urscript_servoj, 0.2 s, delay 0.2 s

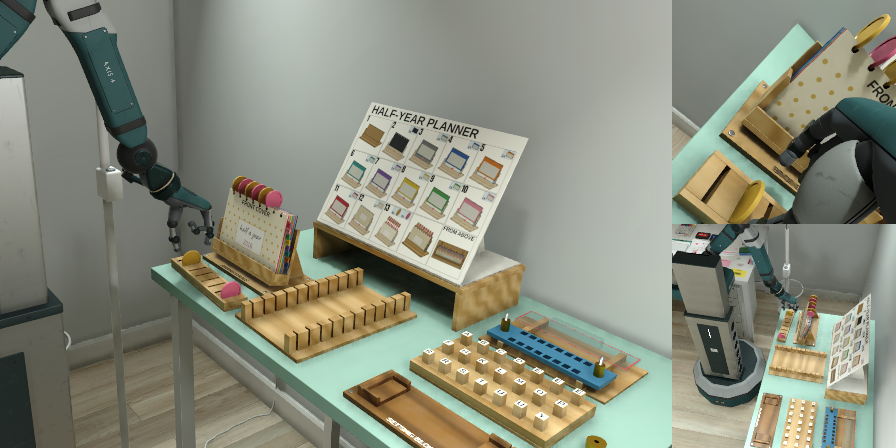R joints 97 32 131 -19 -4, 18 -464 71, -4 0 -100, -6 -100 0, 35, tips 15 12 124, 16 81 125, 7 43 74. Torso joints 674. Base. Camera -1163 162 603, 71 -62 -34, -64 -76 5
servoj([1.6885, 0.5540, 2.2808, -0.3390, -0.0693])
rq_move(162)
set_thumb([0.015, 0.012, 0.124])
set_index([0.016, 0.081, 0.125])
set_middle([0.007, 0.043, 0.074])
set_torso([0.674])
set_base([0.000, 0.000, 0.0000])

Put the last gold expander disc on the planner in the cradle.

servoj([1.6853, 0.5768, 2.2806, -0.3614, -0.0663])
rq_move(163)
set_thumb([0.015, 0.013, 0.124])
